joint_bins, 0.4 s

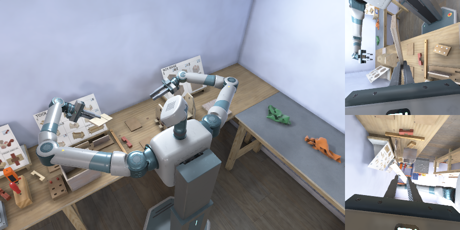R joints 87 63 -86 111 150 -45 -67, 558 -133 1241, 3 95 -32, -100 3 0, 30. L joints 99 56 -96 83 146 -85 28, 586 261 1220, -26 -74 -62, -15 66 -73, 8. Torso joints 813. Base. Camera -550 476 2342, 57 -40 -71, -55 -83 3

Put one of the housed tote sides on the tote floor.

90 108 170 132 114 145 141 60 124 124 132 159 138 174 231 0 128 128 128 128
